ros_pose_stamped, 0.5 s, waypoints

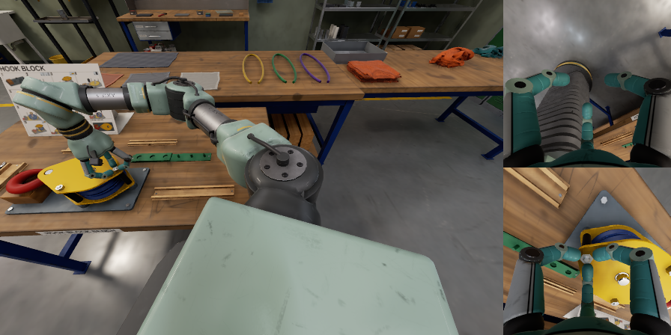R 566 -273 929, 0 0 -100, 90 44 0, 20, tips 0 -19 132, 15 9 133, -15 10 133. L 415 410 1055, 0 -1 -100, 100 9 0, 57, tips 0 36 138, 32 -18 138, -32 -18 138. Base. Head -73 50. Camera 48 -73 1353, 18 -61 -77, -96 -29 0
right_pose: {position: {x: 0.5655, y: -0.2731, z: 0.9294}, orientation: {x: -0.527, y: -0.850, z: 0.001, w: 0.001}}
right_gripper: {position: 0.0202}
right_thumb: {thumb_x: 0.0000, thumb_y: -0.0187, thumb_z: 0.1323}
right_index: {index_x: 0.0153, index_y: 0.0089, index_z: 0.1326}
right_middle: {middle_x: -0.0150, middle_y: 0.0097, middle_z: 0.1329}
left_pose: {position: {x: 0.4146, y: 0.4100, z: 1.0545}, orientation: {x: 0.673, y: 0.739, z: -0.002, w: 0.001}}
left_gripper: {position: 0.0569}
left_thumb: {thumb_x: 0.0000, thumb_y: 0.0363, thumb_z: 0.1379}
left_index: {index_x: 0.0318, index_y: -0.0180, index_z: 0.1381}
left_middle: {middle_x: -0.0318, middle_y: -0.0179, middle_z: 0.1377}
base: {forward: 0.0000, left: 0.0000, turn_left: 0.000}
head: {pan: -1.274, tilt: 0.874}

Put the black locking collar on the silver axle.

right_pose: {position: {x: 0.5646, y: -0.2748, z: 0.9513}, orientation: {x: -0.525, y: -0.851, z: 0.001, w: 0.001}}
right_gripper: {position: 0.0294}
right_thumb: {thumb_x: 0.0000, thumb_y: -0.0249, thumb_z: 0.1323}
right_index: {index_x: 0.0216, index_y: 0.0122, index_z: 0.1326}
right_middle: {middle_x: -0.0214, middle_y: 0.0127, middle_z: 0.1329}
left_pose: {position: {x: 0.4145, y: 0.4100, z: 1.0546}, orientation: {x: 0.673, y: 0.739, z: -0.002, w: 0.001}}
left_gripper: {position: 0.0566}
left_thumb: {thumb_x: 0.0000, thumb_y: 0.0363, thumb_z: 0.1380}
left_index: {index_x: 0.0318, index_y: -0.0181, index_z: 0.1382}
left_middle: {middle_x: -0.0324, middle_y: -0.0178, middle_z: 0.1379}
head: {pan: -1.273, tilt: 0.874}
